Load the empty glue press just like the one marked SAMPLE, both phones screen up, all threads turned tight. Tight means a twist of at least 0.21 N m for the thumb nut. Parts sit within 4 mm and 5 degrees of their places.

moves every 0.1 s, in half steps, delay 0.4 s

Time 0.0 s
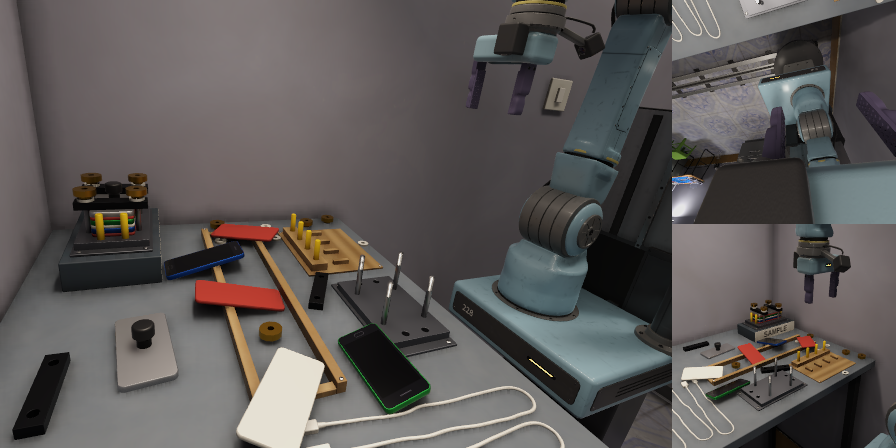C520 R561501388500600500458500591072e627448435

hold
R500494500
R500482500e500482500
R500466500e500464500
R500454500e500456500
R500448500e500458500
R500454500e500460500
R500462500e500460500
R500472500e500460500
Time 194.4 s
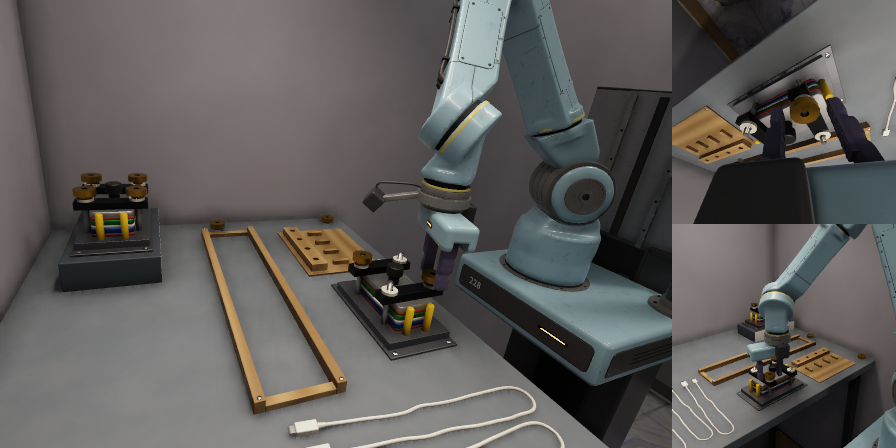C520 R539557375500600500522500402043e559447428

hold
hold
hold
hold
hold
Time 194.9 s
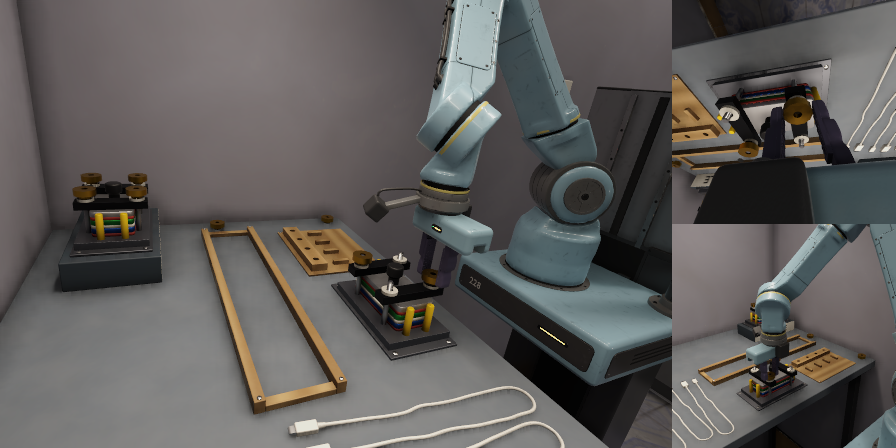C520 R538557373499600500546501411027e556449428

R506500502500546500500
R510500504500592500500
R514500502500608500500
R514500498500610500500
R512500496500612500500
R512500494500612500500
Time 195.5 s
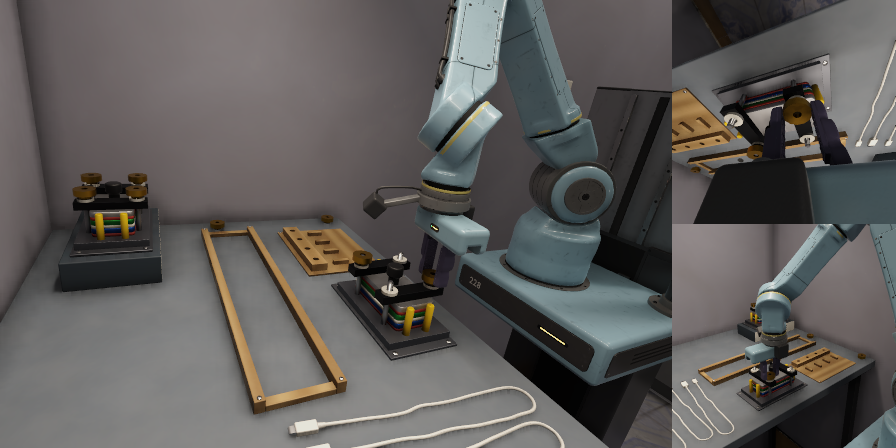C520 R539557373500600500524500403027e557448427

R510500492500612500500
R508500490502610500500
R504500488502610500500
R502500488502612500500
R500500488500612500500
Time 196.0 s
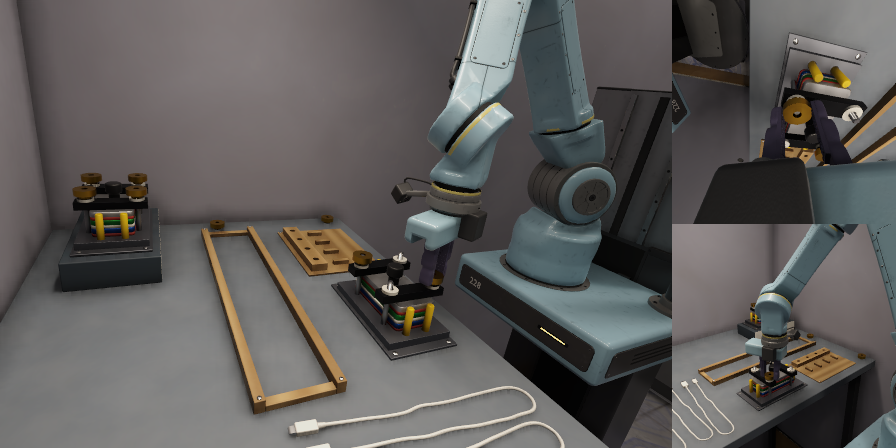C520 R542557372500600500427500432027e565443419

R496500488500614500500
R494500488502618500500
R490500490502618500500e510502476
R488500492500618500500
R488500496500618500500
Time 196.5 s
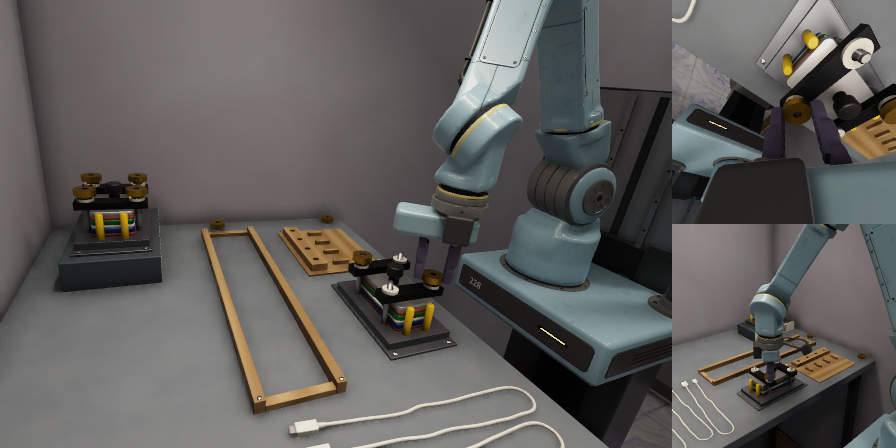C520 R543558369500600500405500530027e572442411

R486500498500618500500
R486500502500616500500
R488500504500616500500
R488500506502616500500
R490500510502618500500
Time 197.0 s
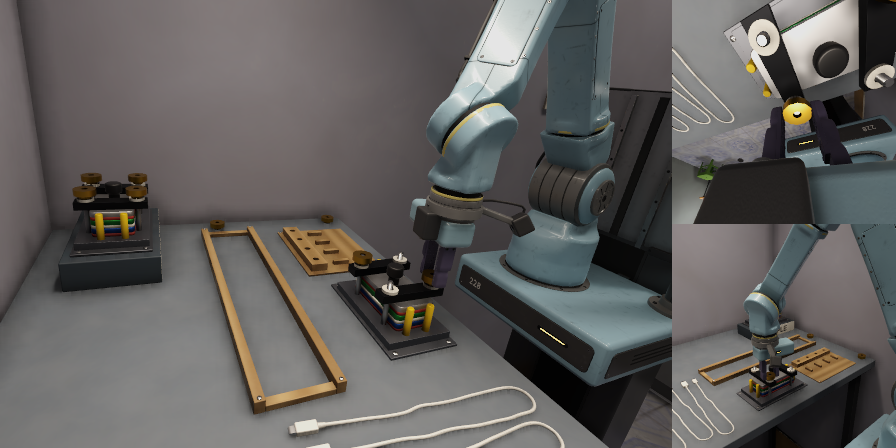C520 R541558367500600500487500599027e575442403

R492500512500618500500
R494500514500618500500
R498500514502618500500
R502500514502616500500
R504500514500618500500
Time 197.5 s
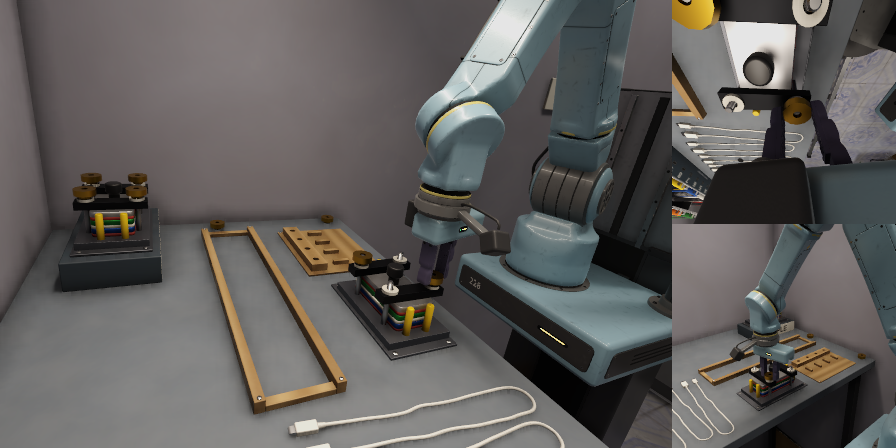C520 R537558368500600499583500555027e579443397

R508500512500618502500e522500480
R510500510502618500500
R510500508500594500500
R506500504500546500500
hold
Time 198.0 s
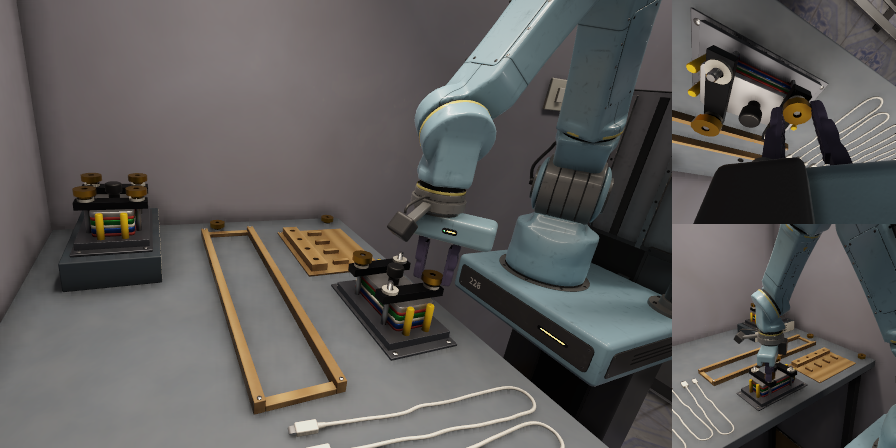C520 R537558372500600500585500448027e584443390

hold
R500500500502500500516
hold
R500500500500498500500
hold
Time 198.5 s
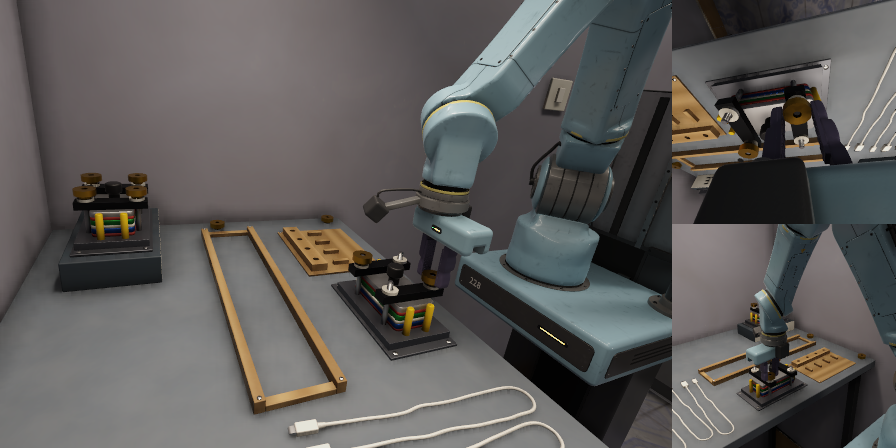C520 R539558373500600500546500411027e588444387

R500500500500498500500
R496500504500484500500
R490498508500464500500
R486498502500434500500
R486500490500404500500
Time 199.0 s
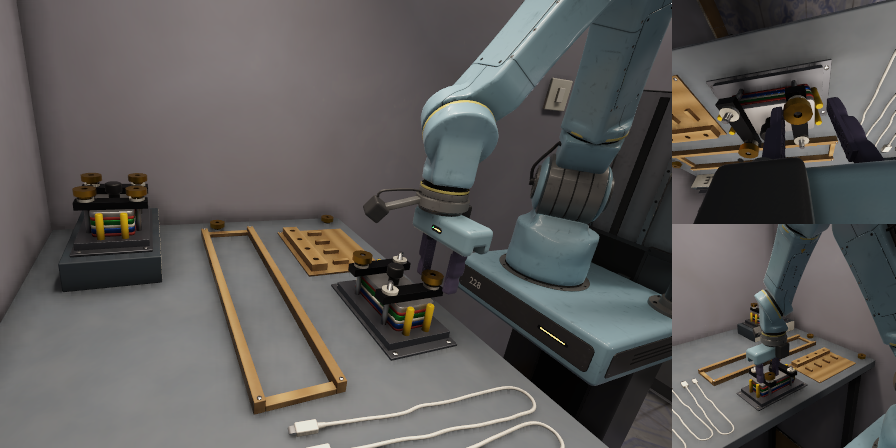C520 R539558373500600500546500411043e588444386

R488502482500390500500
R492500482500386498500
R496500480500386498500
R500500480500388500500
R506500480500388500500
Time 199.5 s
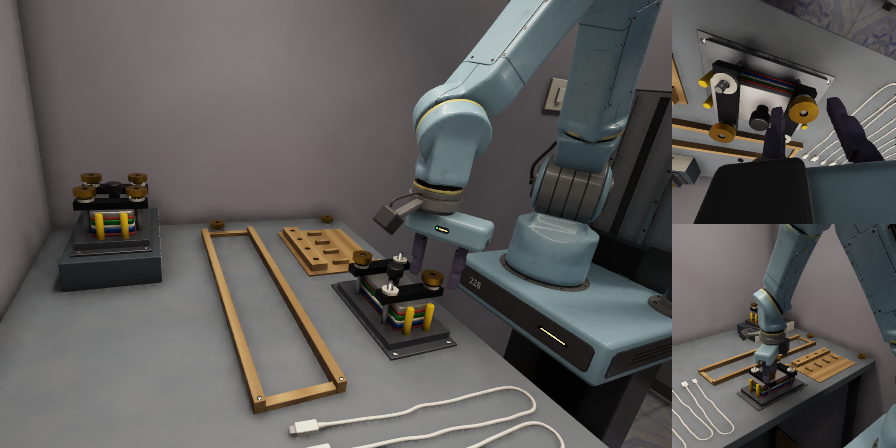C520 R536558372499600500588500453043e585443390

R510500482500386500500
R512500484500388500500
R514500488500390498500
R518500492500388498500
R520500496500388500500
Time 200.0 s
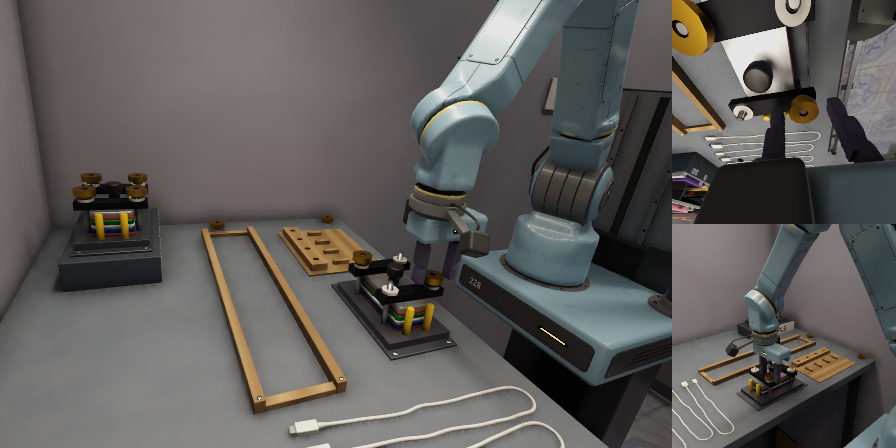C520 R536558367500600500583500556043e579443395

R520500500500386500500
R520500506500388500500
R518500510500390500500
R518500512500388500500e486498534
R512500514500388498500
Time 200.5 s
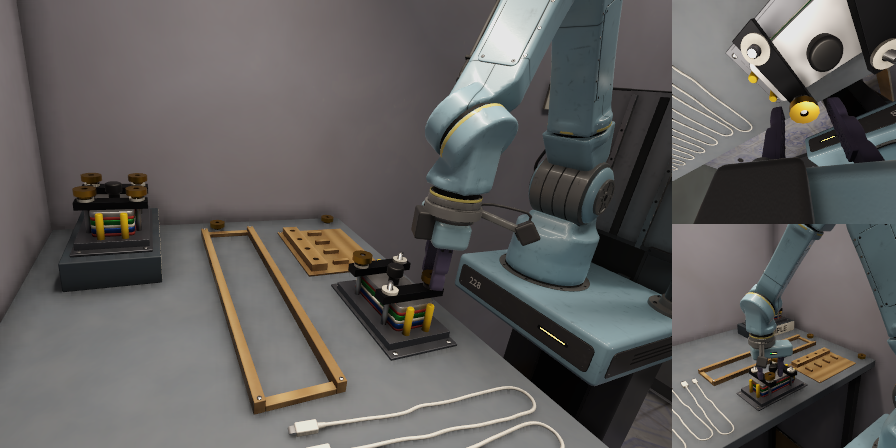C520 R541558365500600500490500599043e576442400

R508500518500386498500
R506500520500386500500
R502500520498386500500
R498500520498388500500
R494502520500388500500
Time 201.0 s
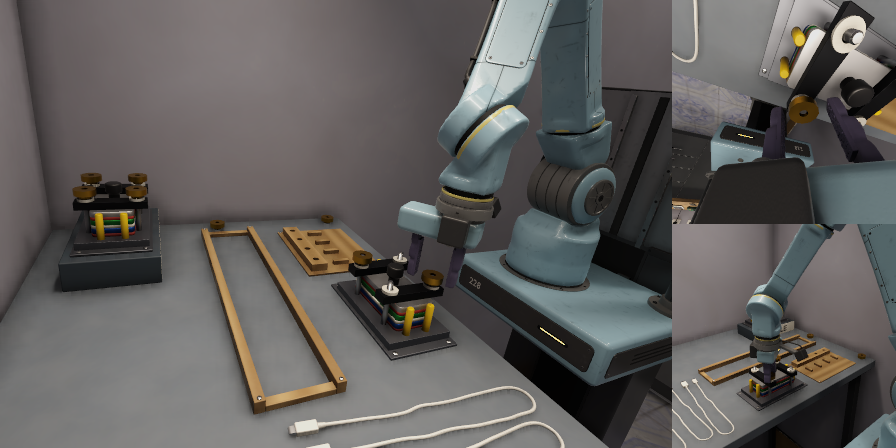C520 R545558368500600500408500539043e573442408

R490502516500388500500
R486500514500390500500
R482500510500394500500
R482500506500392498500
R480500502500392498500
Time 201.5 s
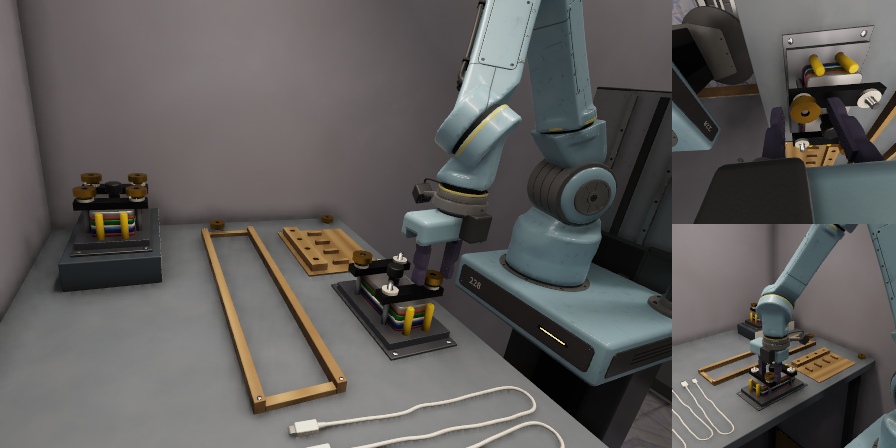C520 R544558373500600500422500437043e568442417

R482500500500394500500
R488500494500416500500
R496500488500450500475
R500500490500478500500
hold
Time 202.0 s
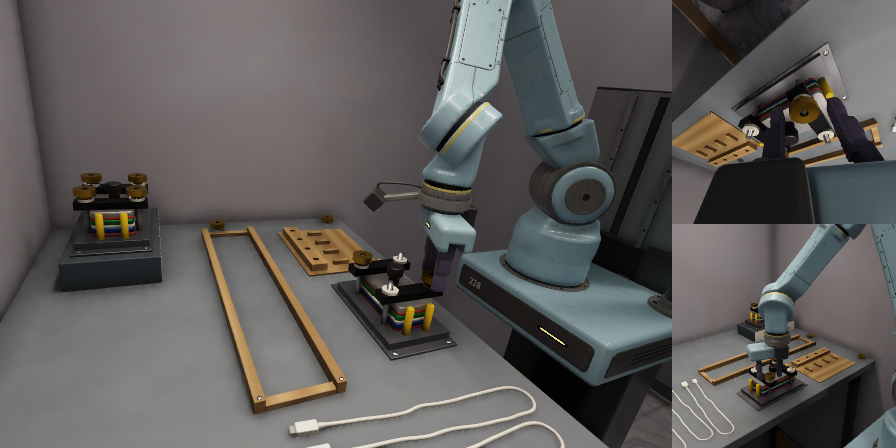C520 R539558375500600500514500401043e560446427

hold
hold
hold
hold
hold
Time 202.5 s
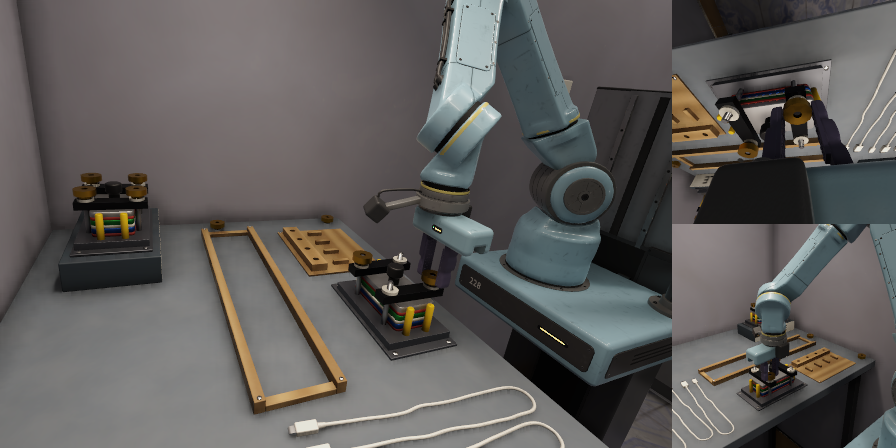C520 R538558373500600500547501411027e556449429

R504500502500546500500
R510500502500592500500
R512500502500610500500
R512500500500612500500
R512500496500610500500
R510500494502610500500
R508500492502610500500
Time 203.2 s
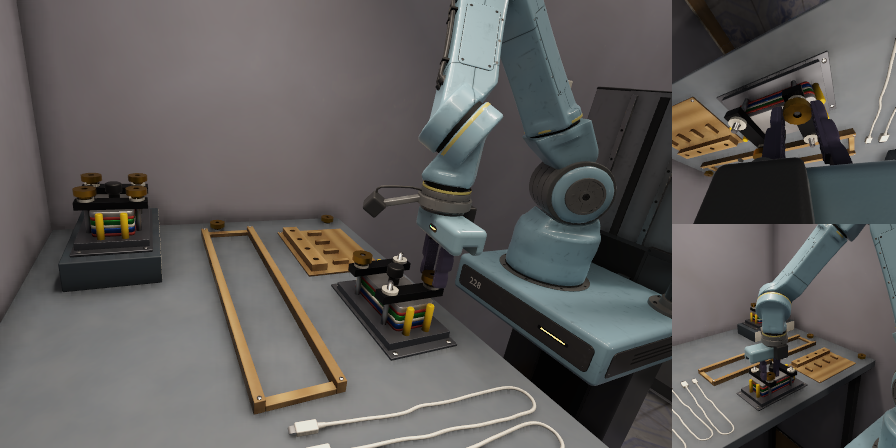C520 R540558373500600500504500400027e560446425

R508500490502614500500
R504500490502614500500
R502500488502616500500
R500500488502616500500
R496500488502614500500
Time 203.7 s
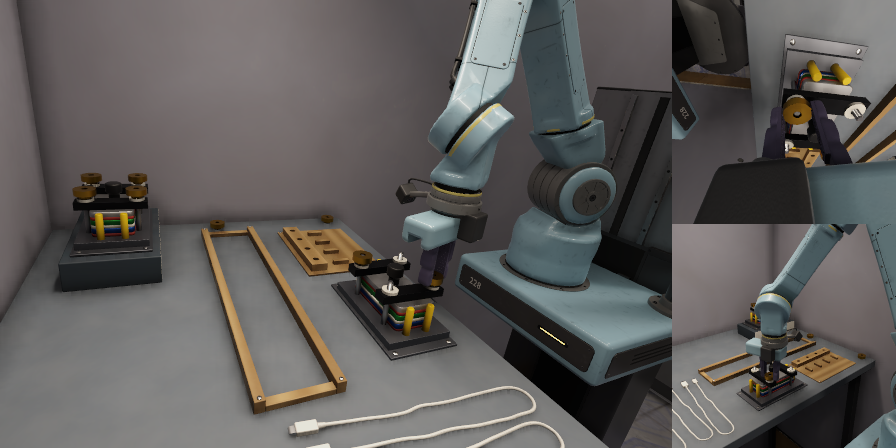C520 R543558372500600500421500438027e566443418

R494500490502614500500e512500474
R492500492502614500500e510500476
R490500494502616500500e512500474
R488500496502618500500
R488500498502614500500
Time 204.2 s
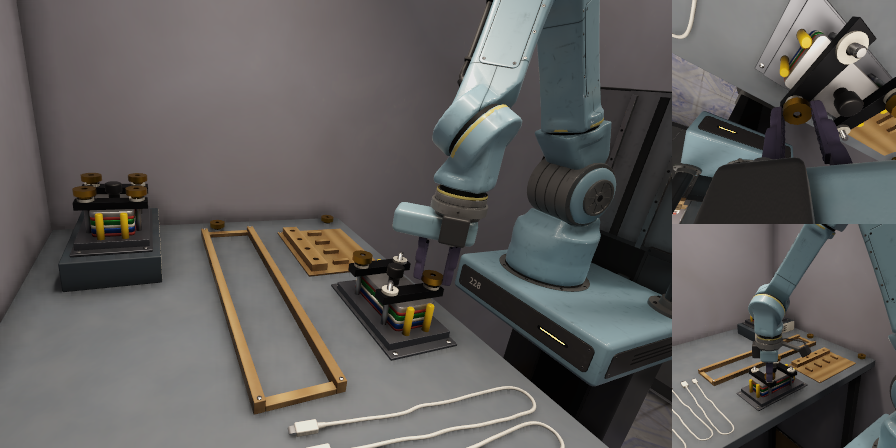C520 R543558369500600500409500540027e572442409

R488500500502614500500
R488500504502614500500
R488500506500614500500
R490500508500614500500
R492500510502614500500
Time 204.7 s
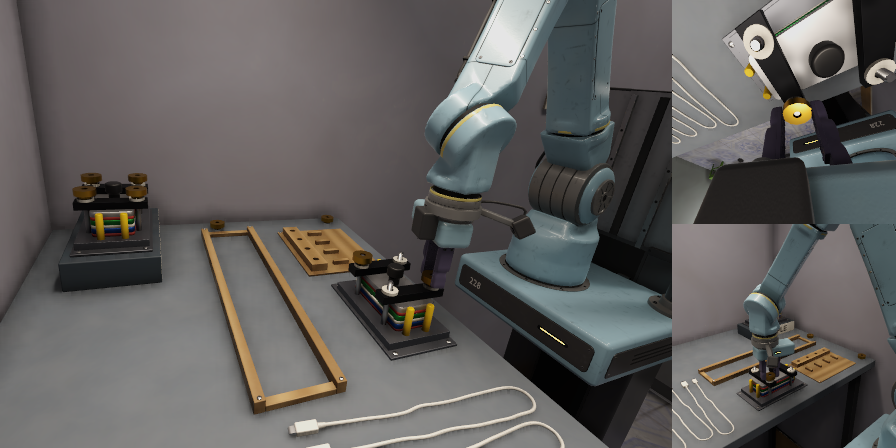C520 R540558367500600500494500600027e575442402

R494500512502616500500
R496500512500616500500
R500500512500614502500
R502500512500614502500
R504500510500600500500e516500484
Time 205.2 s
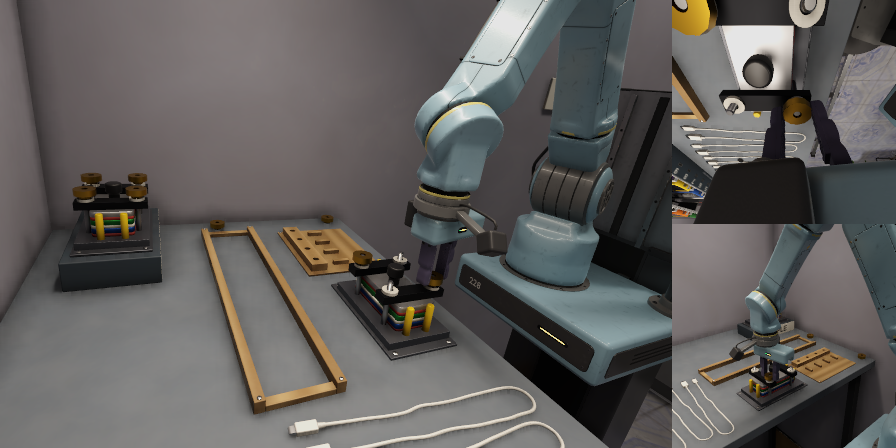C520 R537558368500600500585500552027e579443396

R506500508500582500500e512500488
R508500508500560500500e512500490
R506500504500540500500e510502492
R504500500500524500500
R502502500500514500500
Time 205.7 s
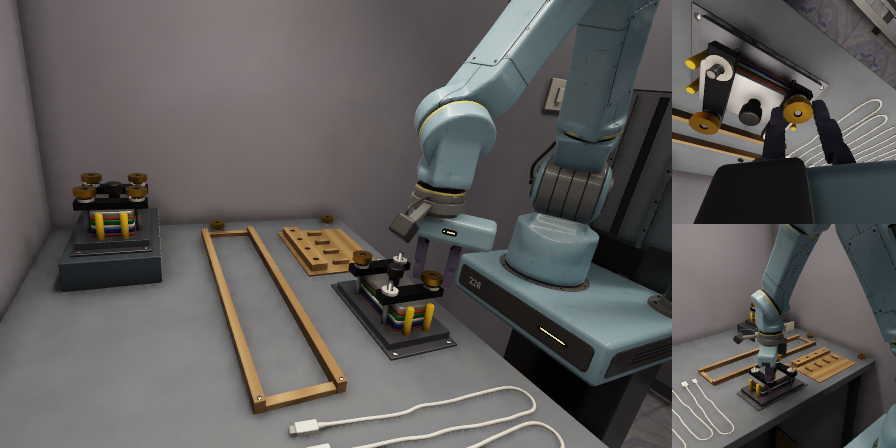C520 R537558371500600500589500454029e584443390

hold
hold
R502500500502512500500
R504500502502522500500
R502502500500518500500
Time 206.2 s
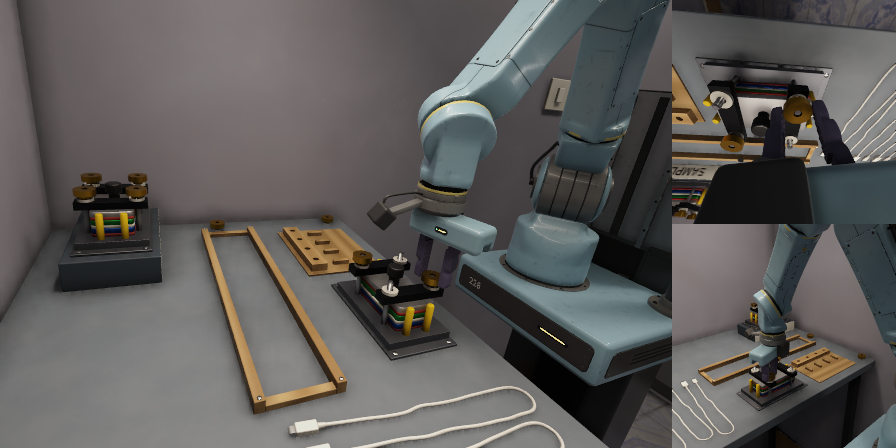C520 R538558372500600500566500425028e587443388

R502502500500510500500
hold
hold
R502500502500524500500
R504500502500546500500
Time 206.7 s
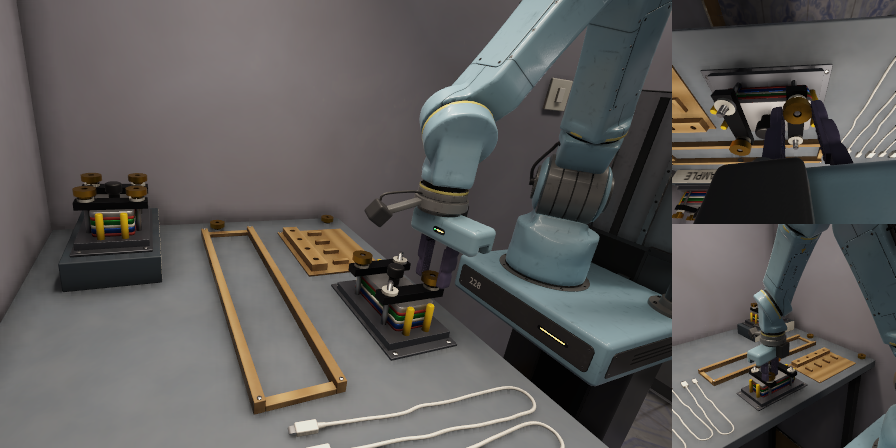C520 R538558373500600500556500417027e587444387

R504500502500538500500e514506482
R502500500500518500500
hold
hold
R502502500500514500500e510504484
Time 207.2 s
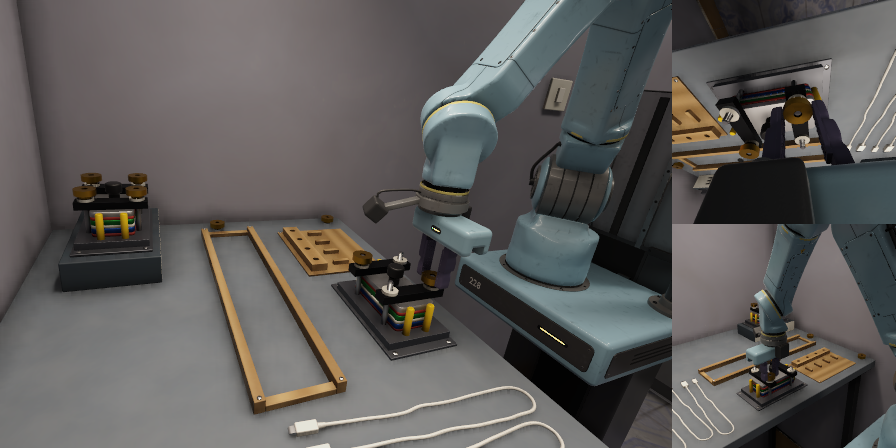C520 R539558373500600500541500409028e589444386

R502502500500526500500e518510472
R502500500500522500500
R502500498500512500500e510506484
R502500498500506500500
hold
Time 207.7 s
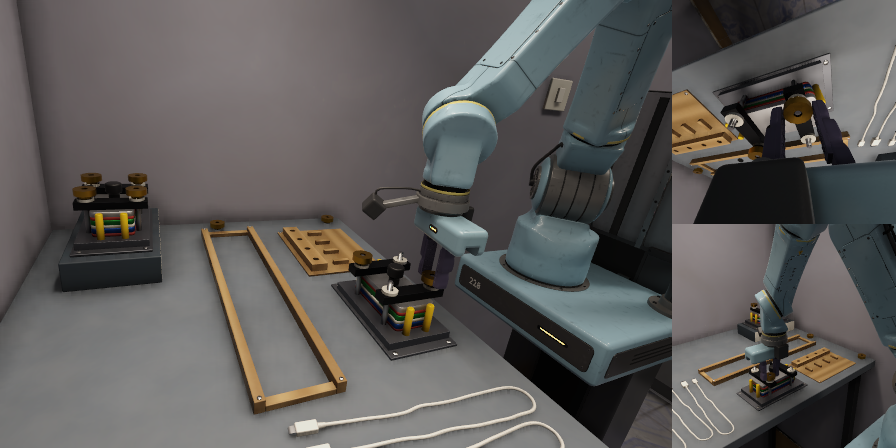C520 R539558373500600500531500405029e591445383

hold
R500500498500502500514
hold
hold
hold
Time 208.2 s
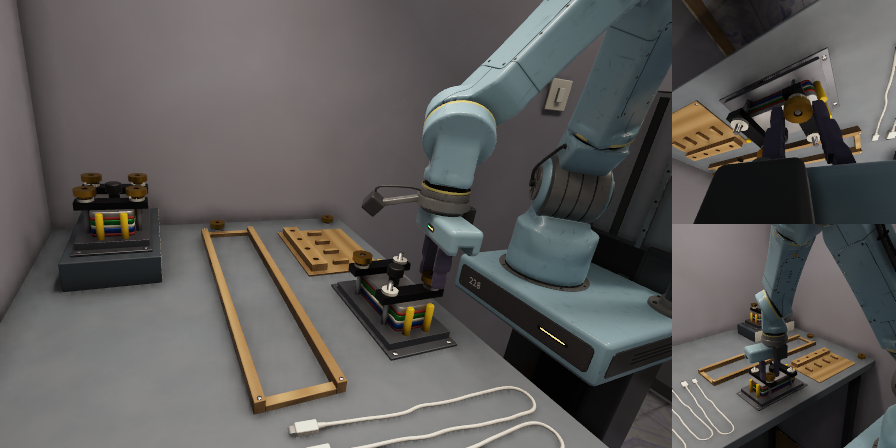C520 R539558373500600500520500402029e593446379

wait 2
R500498502
R500496508e504498500
R498482510e514496500
R498464504e528492504
R482460512500490500500e516494506
